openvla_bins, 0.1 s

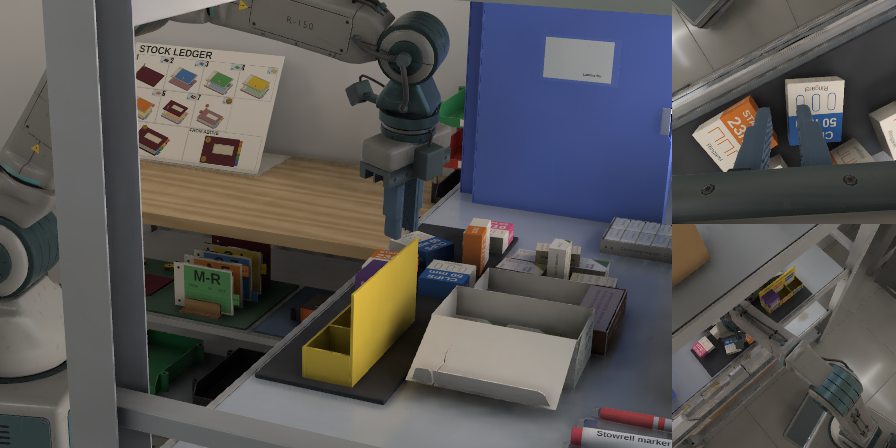R 80 0 1360, -3 88 47, 69 -32 65, 20. Base. Camera 498, 2 -95 -33

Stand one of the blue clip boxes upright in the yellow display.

132 126 133 131 126 140 47 128 128 128
